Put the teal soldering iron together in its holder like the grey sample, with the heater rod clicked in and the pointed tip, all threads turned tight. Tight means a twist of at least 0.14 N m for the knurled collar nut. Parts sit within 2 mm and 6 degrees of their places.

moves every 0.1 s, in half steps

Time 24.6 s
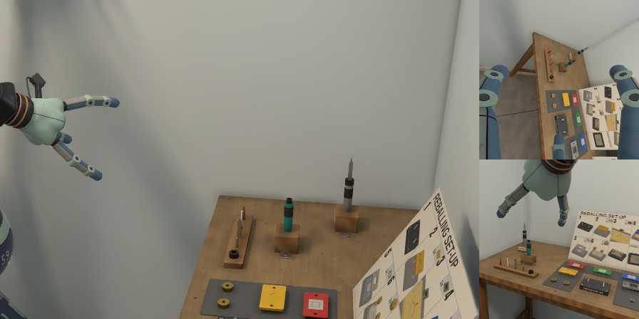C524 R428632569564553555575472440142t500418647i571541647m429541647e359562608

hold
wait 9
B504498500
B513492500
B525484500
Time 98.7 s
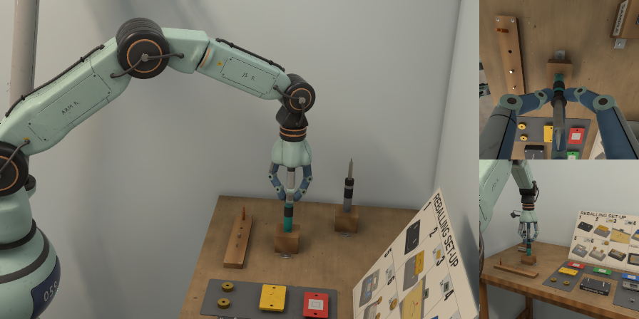C524 R528689622500600500577500436016t500483646i514508646m486508646e449596601

R500500500502608499500
R500500500500606500500
R500500500500608500500
R500500500500610500500
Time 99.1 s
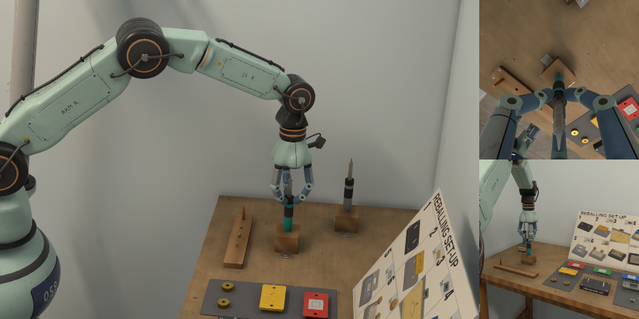C524 R528689622500600500506500400016t500483646i514508646m486508646e449597601

R500500500502606499500
R500500500501608497500
R500498500499610498500
R500500500500600500500
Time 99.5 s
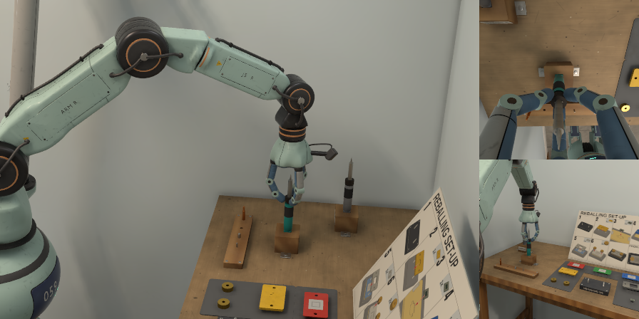C524 R528689622500600500431500427016t500483646i514508646m486508646e449596601

R500500500500564500500
hold
hold
hold
Rt500504498i494497497m505496497
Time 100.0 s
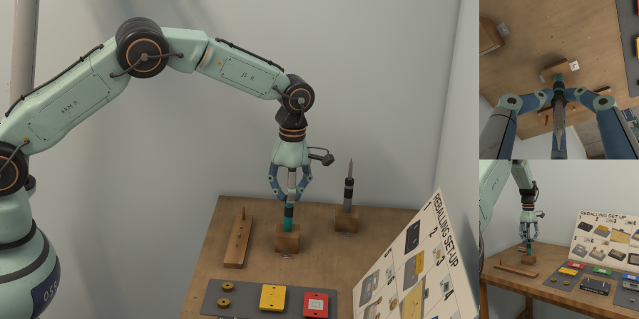C524 R528689622500600500414500449016t500483646i514508646m486508646e449596601

Rt500499500i499500500m501500500
Rt500498500i502501500m498501500
Rt500496500i504502500m496502500
Rt500496500
Rt500498500
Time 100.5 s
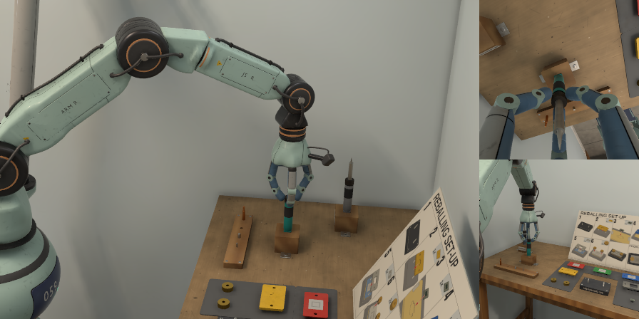C524 R528689622500600500414500449022t500480646i517509647m484509646e449596601

Rt500499500i502502500m498501500
hold
R500500500500476500500t500499500m499501500
R500500500500432500500
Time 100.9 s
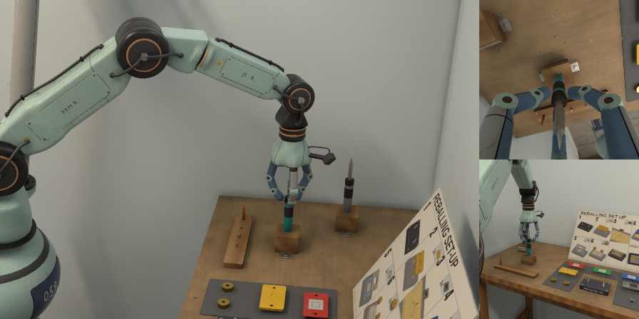C524 R528689622500600500422500437028t500478646i519511647m481511646e449596601

R500500500500402500500
R500500500498394501500
R500500500498390501500
R500500500501392502500
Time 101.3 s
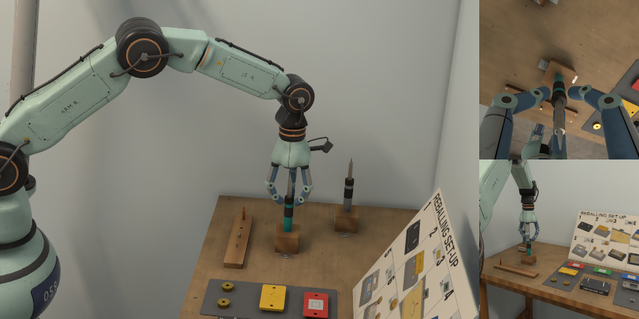C524 R528689622500600500492500400028t500477646i519511647m481511646e449596601

R500500500501392502500
R500500500500392500500
R500500500500392500500
R500500500498392501500
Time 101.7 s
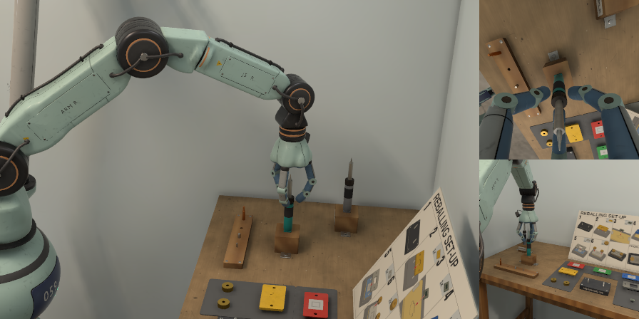C524 R528689622500600500567500426028t500477646i519511647m481511646e449596601

R500500500498392501500
R500500500500392500500
R500500500500390500500
R500500500498390501500
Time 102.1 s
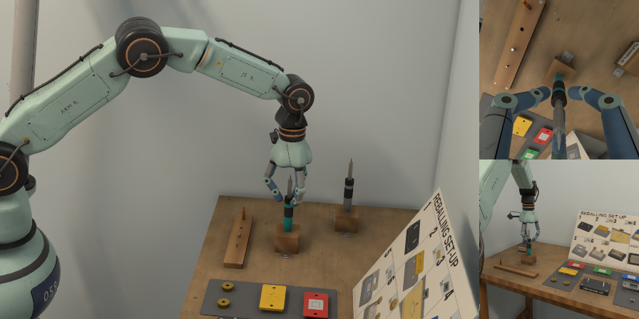C524 R528689622501600500599499488028t500477646i519511647m481511646e449596601

R500500500498390501500
R500500500499392503500
R500500500499394503500
R500500500500390500500
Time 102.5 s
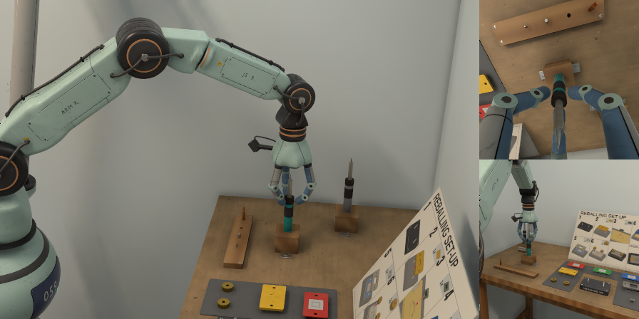C524 R528689622500600500576500565028t500477646i519511647m481511646e449597601

R500500500500390500500
R500500500500392500500
R500500500498390501500
R500500500498392501500
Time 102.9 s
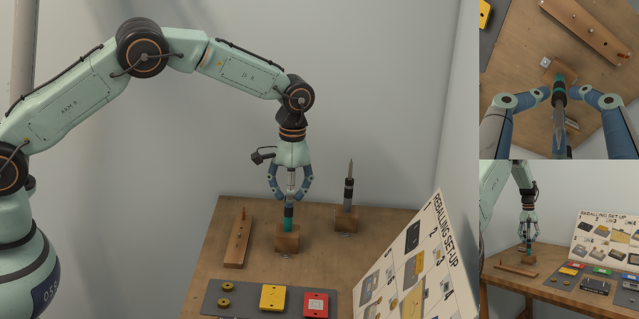C524 R528689622500600500493500600028t500477646i519511647m481511646e449596601

R501500502500390500500
R500500500500392500500
R500500500498392501500
R500500500498394501500
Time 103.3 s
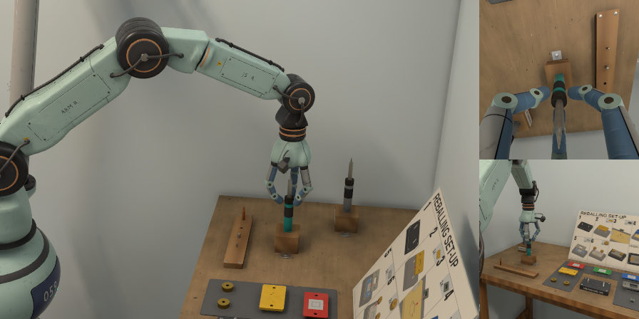C524 R528689623500600500423500564028t500477646i519511647m481511646e449597601

R500500500500390500500
R500500500500390500500
R500500500500418500500
R500500500500460500500
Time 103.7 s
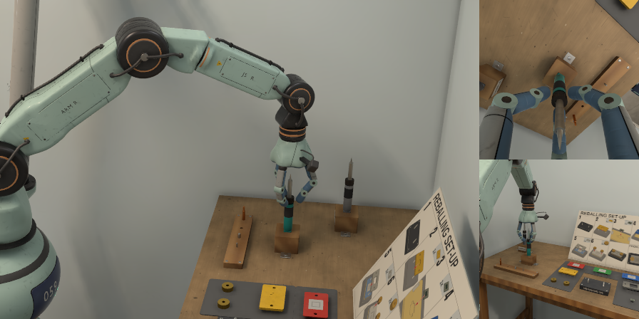C524 R528689623500600500400500501028t500477646i519511647m481511646e449596601

hold
hold
Rt500505500i496497500m504498500
hold
Ri496497500m504498500
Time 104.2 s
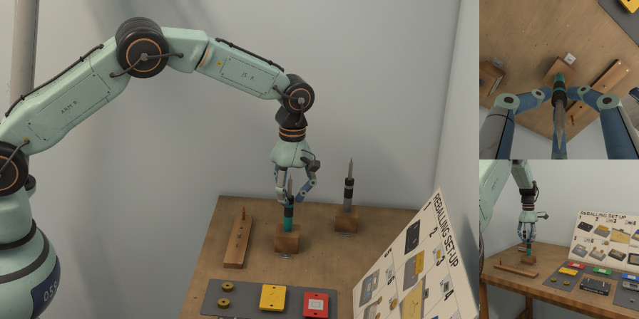C524 R528689622500600500400500500023t500481646i517510647m483510647e449596601

Rt500505500i495497500m504497500
Rt500505500i495497500m504497500
Rt500501499i498499499m501499499
Rt500503498i494497497m505497497
Rt500507496i490494494m509495494
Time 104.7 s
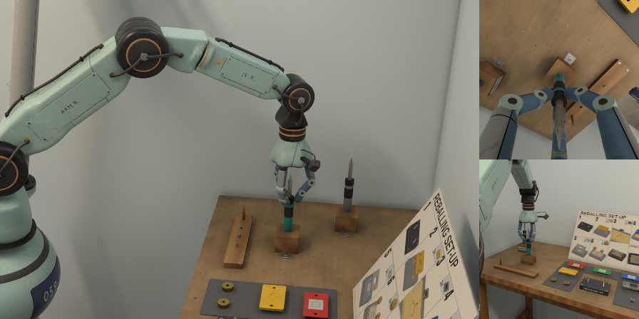C524 R528689622500600500400500500018t500483647i515508647m485509647e449596601

R500500500500508500500t500509496i488494493m511494494
R500500500500546500500i489494494
R500500500500586500500
R500500500500604500500
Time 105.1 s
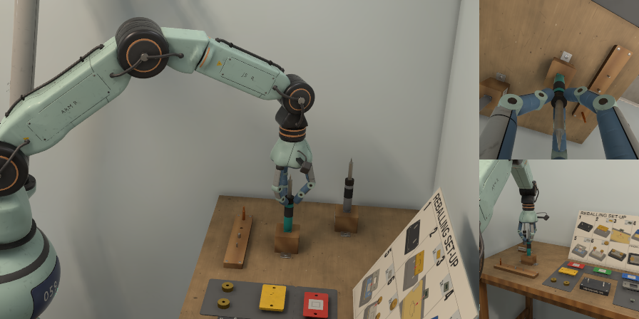C524 R528689622500600500403500523016t500484646i514508646m486509646e449596601

R500500500500608500500
R500498500502608499500
R500500500502608499500
R500500500500608500500
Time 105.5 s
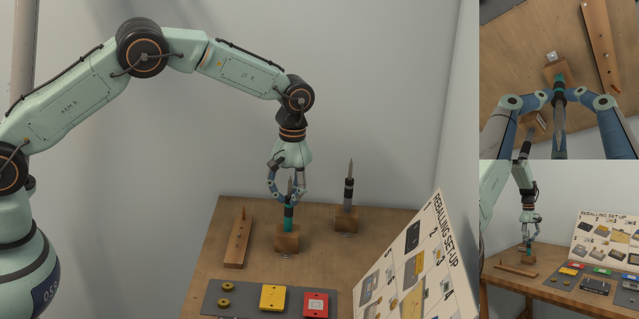C524 R528689622500600500459500591016t500484646i514508646m486509646e449596601

R500500500500608500500
R500500500500610500500
R500500500500608500500
R500500500500610500500
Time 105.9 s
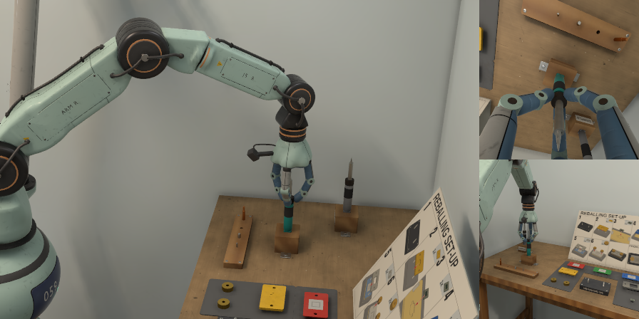C524 R528689622500600500539500592016t500484646i514508646m486509646e449597601

R500500500501610497500
R500500500501610497500
R500500500502608499500
R500500500500610500500m509493495
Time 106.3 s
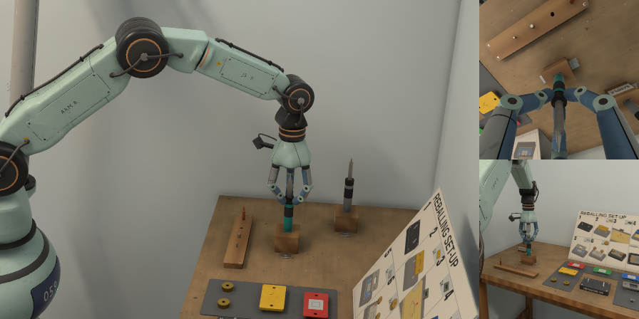C524 R528689622500600500594500533016t500484646i514508646m486509646e449596601

R500500500500608500500
R500500500502610499500
R500500500502610499500
R500500500500608500500
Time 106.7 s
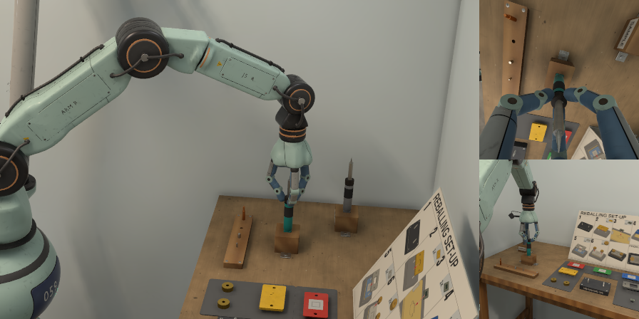C524 R528689622500600500588500453016t500484646i514508646m486508646e449597601

R500500500500608500500
R500500500501608497500
R500500500501610497500
R500498500500608500500
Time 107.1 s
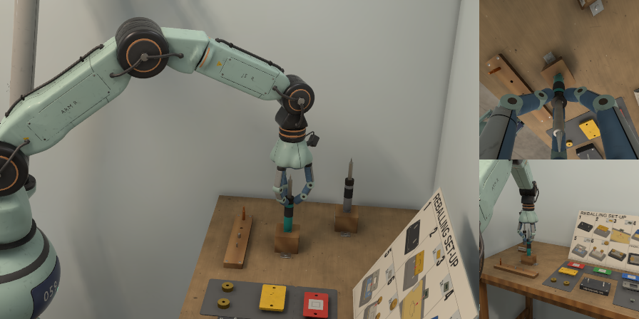C524 R528689622500600500527500404016t500484646i514508646m486508646e449596601

R500500500500610500500
R500500500500610500500
R500498500502608499500
R500500500499606498500
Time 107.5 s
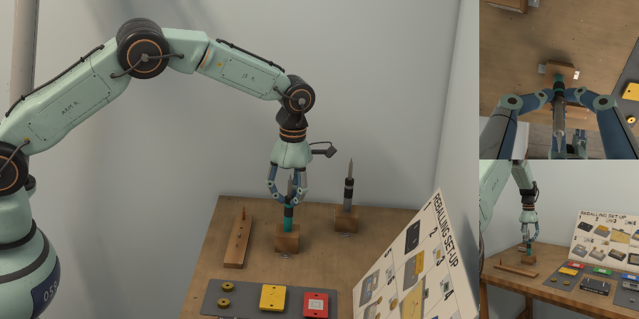C524 R528689622500600500447500415016t500484646i514508646m486508646e449597601

R500500500499600498500
R501500502500564500500m510495495
R500500500
hold
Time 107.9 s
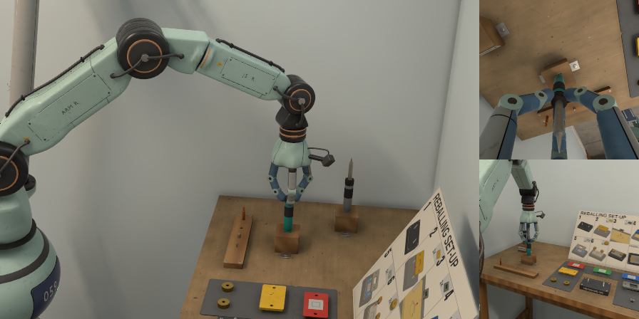C524 R528689622500600500414500450016t500484646i514508646m486508646e449597601

R500500500500500500500
Rt500506497i492496496m507496497
Rt500502499i497498499m502499499
Rt500499500i501501500m499500500
Rt500497500i503501500m497501500
Rt500496500i504502500m497502500
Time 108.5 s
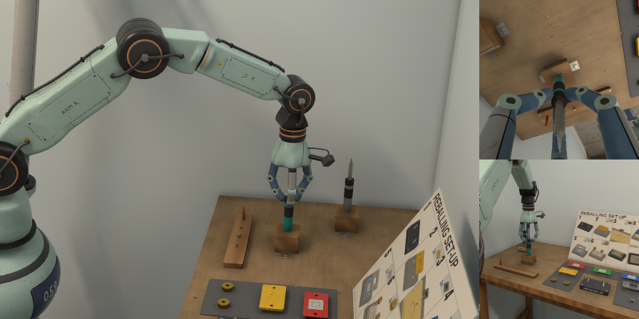C524 R528689622500600500414500450021t500481646i516509647m484509646e450597601

Rm497502500
Rm498501500
Rt500498500i502501500
R500500500500492500500i501501500
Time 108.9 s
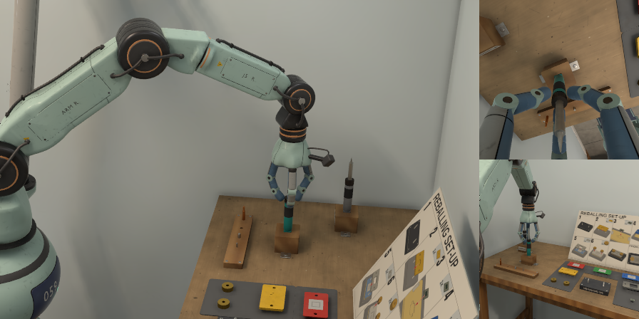C524 R528689622500600500414500450026t500479646i519510647m482511646e450597601

R500500500500456500500m499501500
R500500500500416500500
R500498500500396500500
R500498500500392500500
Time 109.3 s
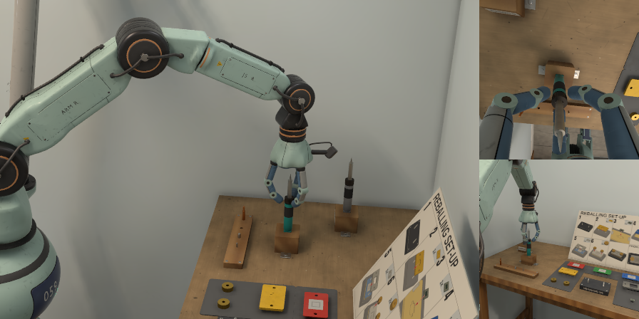C524 R528689622500600500460500408028t500478646i519511647m481511646e449597601

R500500500498394501500
R500500500498394501500
R500500500501394502500
R500500500501394502500
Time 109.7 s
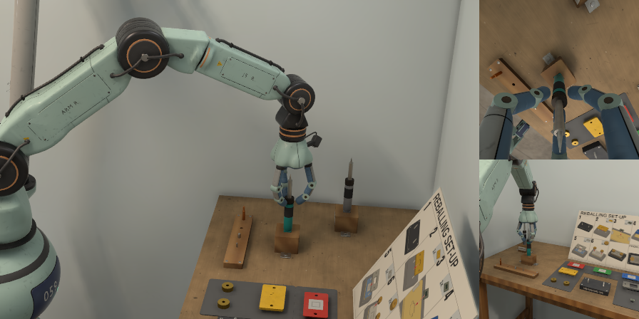C524 R528689622500600500539500408029t500478646i519511647m481512646e449597601

R500500500500394500500
R500500500500394500500
R500500500498394501500
R500500500498394501500
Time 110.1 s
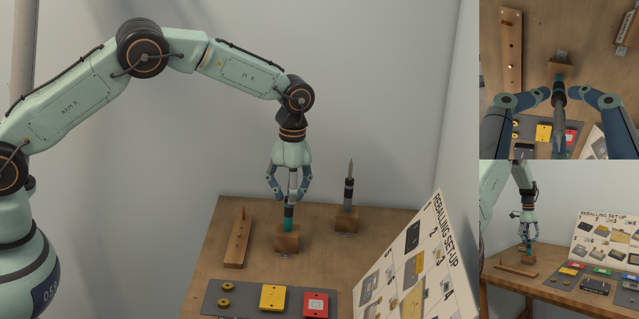C524 R528689622500600500589500455029t500478646i519511647m481512646e449597601

R500500500500392500500
R500500500500394500500
R500500500498394501500
R500500500499392503500
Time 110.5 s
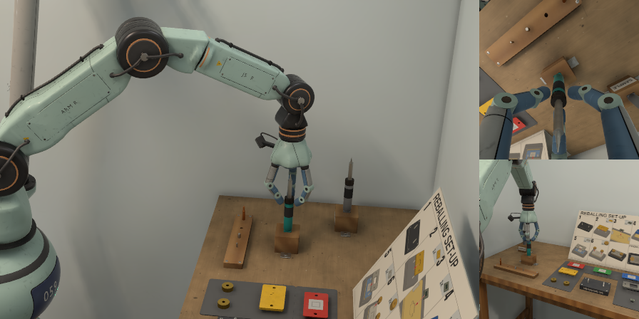C524 R528689623500600500590500543029t500478646i519511647m481512646e449596601

R500500500499394503500
R500500500500392500500
R500500500500394500500
R500500500500394500500
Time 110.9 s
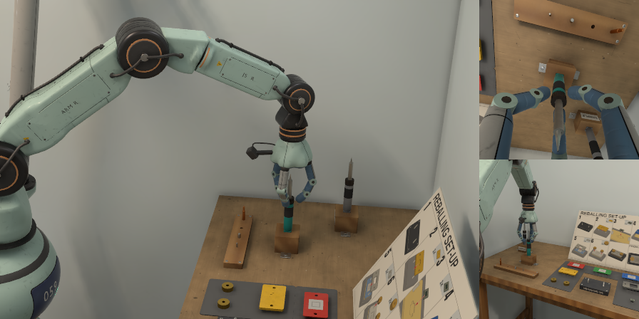C524 R528689622500600500532500595029t500478646i519511647m481512646e449597601

R500500500498392501500
R500500500498392501500
R500500500500392500500
R500500500500400500500
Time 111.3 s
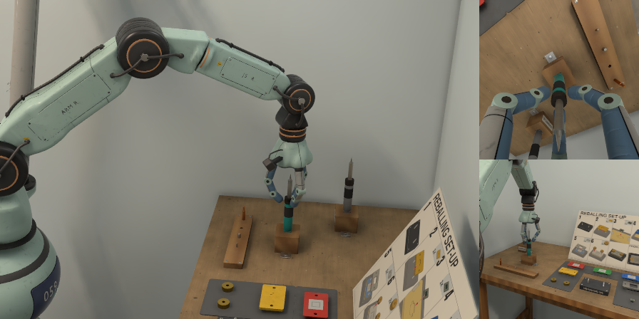C524 R528689622500600500453500588029t500478646i519511647m481512646e449597601

R500500500500440500500
R500500500500478500500
hold
hold
Rt500504500i495497499m503498500
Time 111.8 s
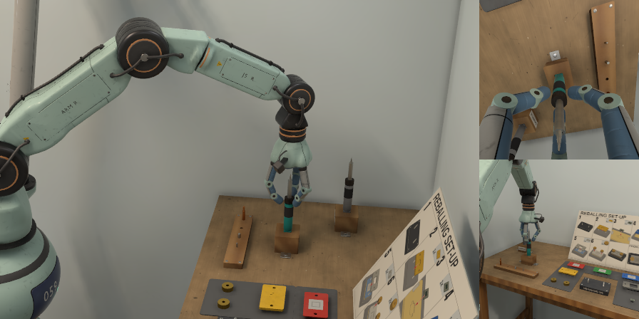C524 R528689622500600500438500578029t500478646i519511647m481512646e449596601

Ri495497499
Rt500504500i495497500m503498500
Rt500504500i496498500m504498500
Rt500504500i496498500m504498500
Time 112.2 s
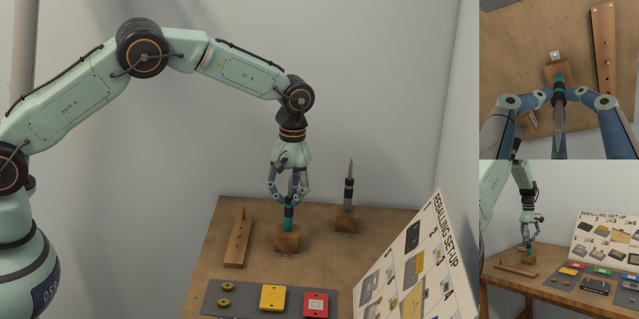C524 R528689622500600500438500578019t500482647i515508647m484509646e449596601

Rt500499500i501500500m504498500
Rt500502499i497498498m502498499
Rt500505497i492495496m506496496
R500502500500508500500t500507497i491495495m506496496
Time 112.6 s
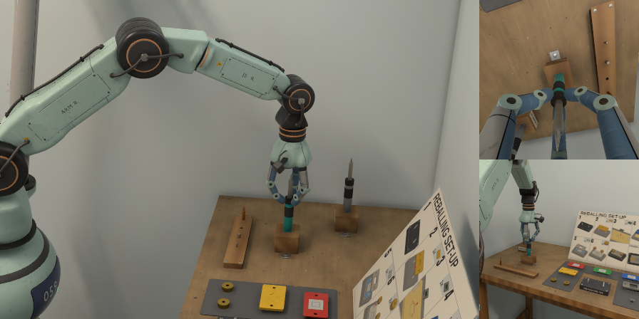C524 R528689622500600500439500579017t500483646i514508646m485508646e449596601

R500500500500544500500i492496496
R500500500500584500500
R500500500500602500500m506496497
R500500500500606500500t500507497i491495496m507495496
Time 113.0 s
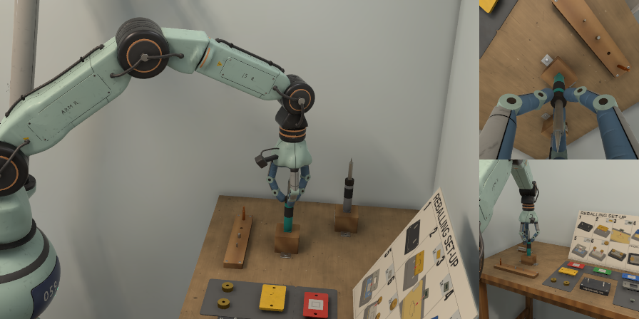C524 R528689622500600500495500600017t500483646i514507646m486509646e449597601

R500500500500606500500t500508497i489495495m508494496
R500500500502608499500m509494495
R500500500501608497500
R500500500500608500500
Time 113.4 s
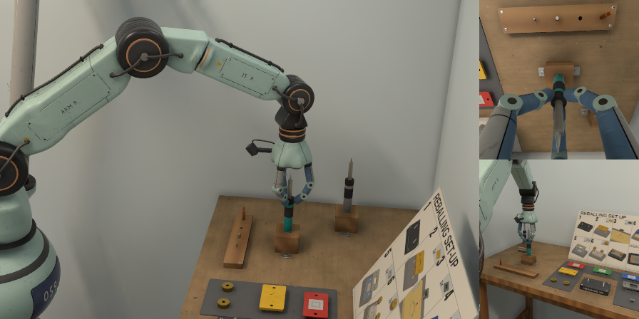C524 R528689622500600500562500578016t500483646i514508646m486509646e449596601

R500500500500606500500
R502500499500606500500
R500500500502606499500
R500500500502604499500
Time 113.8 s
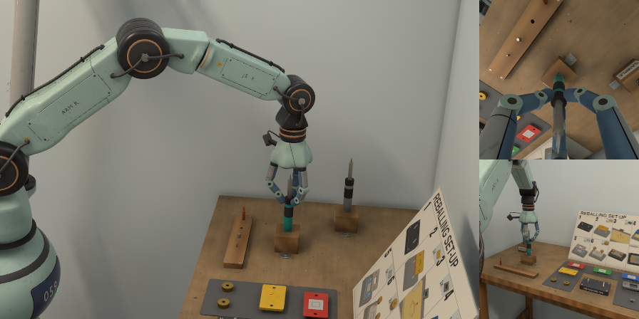C524 R528689623500600500599500510016t500484646i514508646m486509646e449597601

R500500500500608500500
R500500500500608500500
R500500500499606498500
R500500500499606498500
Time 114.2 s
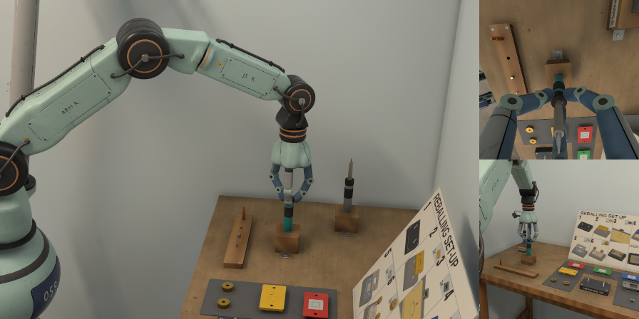C524 R528689622500600500576500434016t500484646i514507646m486509646e450597601

R500500500502606499500
R500500500502600499500i488496494m507491495
R500500500500564500500i487498494m506489495
Ri486501495m505487496
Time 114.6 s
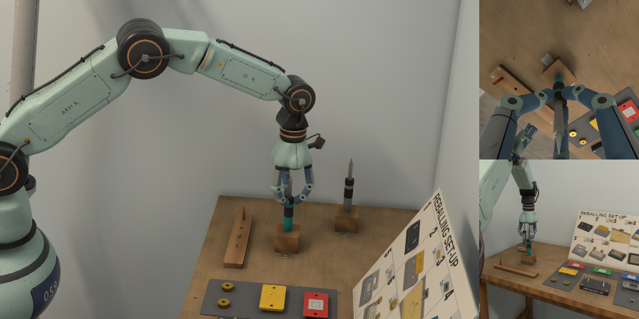C524 R528689622500600500518500402016t500484646i515504646m488512646e450597601

hold
Ri485502494m504486495
Rt500506497i489501496m506493496
Rt500502499i496500499m502497499
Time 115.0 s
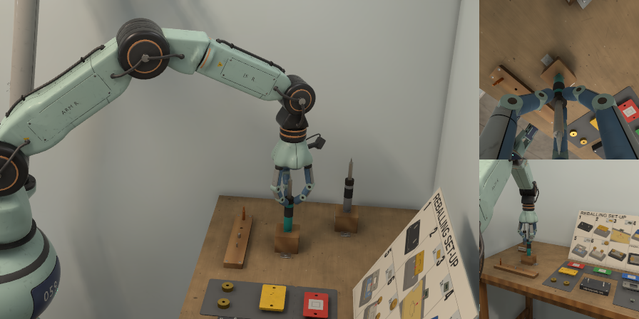C524 R528689623500600500518500402017t500484646i515505646m487511646e450597601

Rt500499500i501500500m500502500
Rt500496500i503501500m498502500
Rt500495500i504502500m496502500
hold
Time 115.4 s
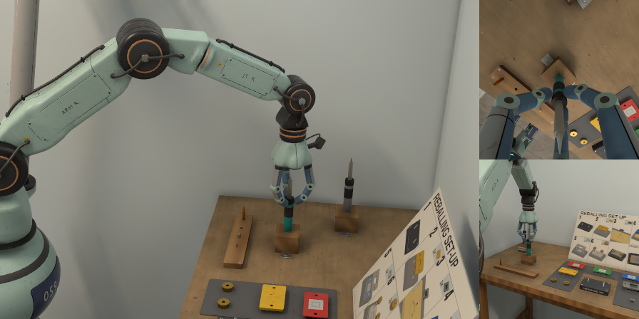C524 R528689623500600500518500402022t500480646i518506646m486514646e450597601

Ri503503500m498500500
Ri501503500m498498500
Ri500504500m498498500
Rt500499500m498498500
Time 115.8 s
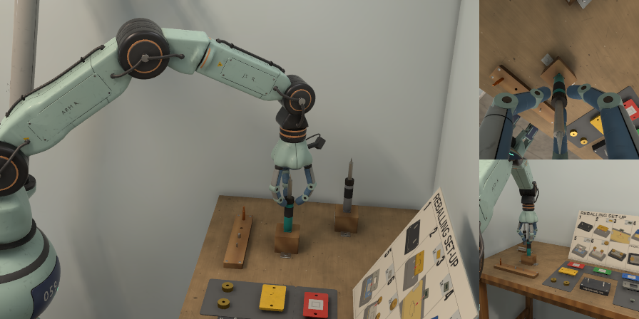C524 R528689623500600500518500402027t500478646i520510646m482512646e450597601

Rm498499500
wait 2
Rt500504500i496498500m503497500
hold
Ri496498500
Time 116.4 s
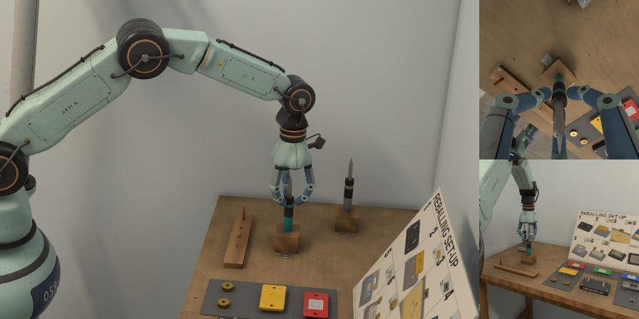C524 R528689623500600500518500402026t500479646i518510647m482511646e450597601

Rt500504500i495498500m504498500
Rt500504500i495498500m504498500
Ri498499500m502499500
Rt500503499i494497497m505497498
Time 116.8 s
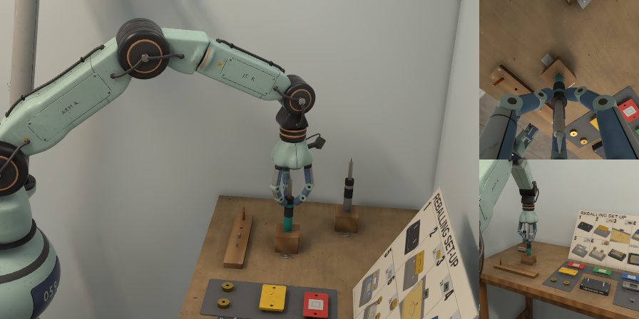C524 R528689623500600500518500402018t500483647i515508647m484509647e450597601

Rt500509495i486492491m514492492
Rt500516491i478487485m522488486
Rt500516491i478487485m522487485
R500498500500508500500
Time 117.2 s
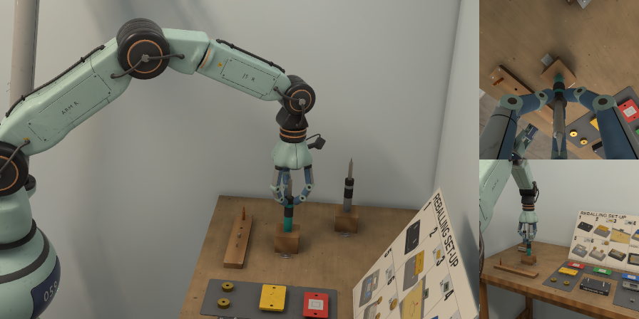C524 R528689622500600500517500402015t500484646i514507646m486508646e450597601

R500498500500524500500i478488486
R500498500499534498500i478489486m520487487
R500498500499534498500
R500498500500534500500
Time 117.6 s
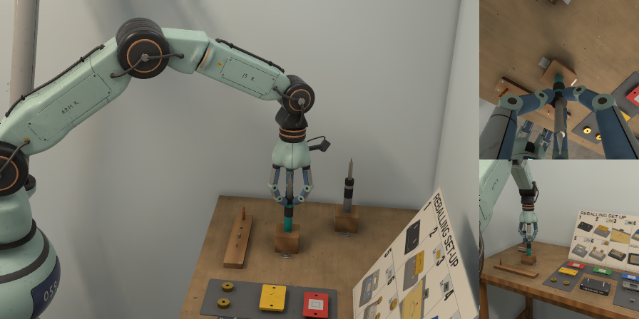C524 R528689622500600500494500400015t500484646i515505646m487511646e449597601

R500498500500536500500t500513493i480494489m516486489
R500498500502536499500t500511495i481496491m512486491
R498498501502536499500t500513493i479497489m514483489
R500498500500534500500t500514492i476496487m516481487
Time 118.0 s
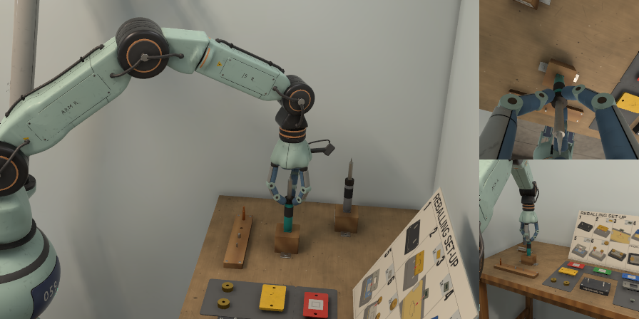C524 R528689622500600500467500406016t500485645i515504646m488511646e449597601

R500498500500534500500t500515492i474496486m517481486
R500498500500536500500
R500498500500536500500i474497486m516480486
R500498500500528500500
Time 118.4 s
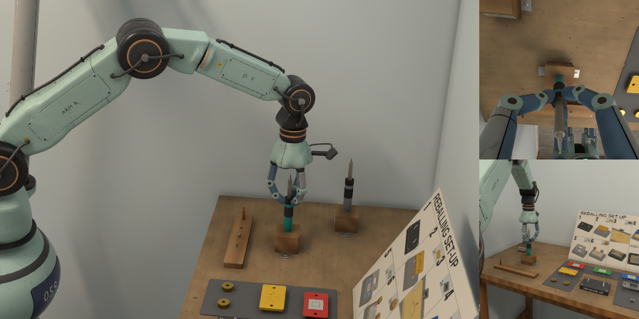C524 R528689622500600500444500417015t500485645i515504646m488511645e450597601

R500498500500514500500
Ri473498486m515479487
hold
Ri473499485m515478486
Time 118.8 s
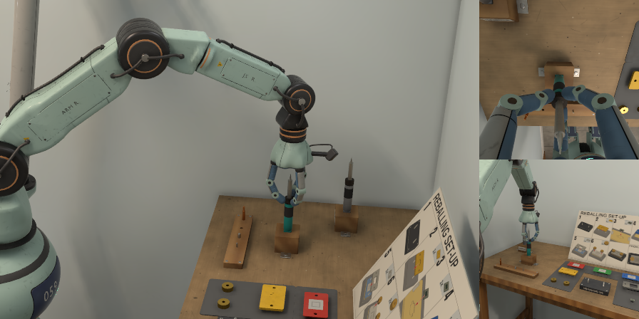C524 R528689622500600500442500419015t500485645i515504646m488511646e450597601

hold
Ri473499485m514477486
R498498501
hold
